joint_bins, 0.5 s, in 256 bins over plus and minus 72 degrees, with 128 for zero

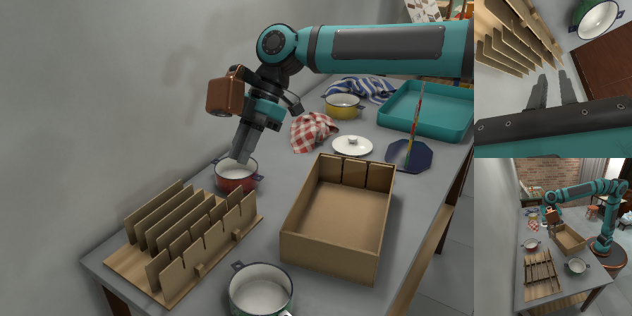R joints -2 9 86 37 75 -71, 791 152 230, 16 59 -79, -92 37 9, 20. Camera 425 699 650, 47 -70 -54, -85 -52 -7

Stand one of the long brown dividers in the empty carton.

124 135 132 138 123 103 47
